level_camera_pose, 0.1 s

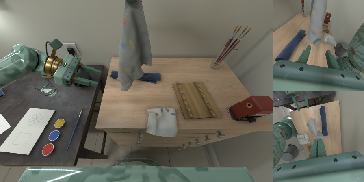R -13 57 299, 0 99 17, 1 -17 99, 2. L -158 299 273, 91 42 0, 0 1 -100, 49. Base. Head 0 55. Camera 1281, 0 82 57, 100 0 0
R497514325500599517501483599002 L461575318591542500500501400049 B500500500 E500500

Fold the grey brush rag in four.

R497514325500599517501483599003
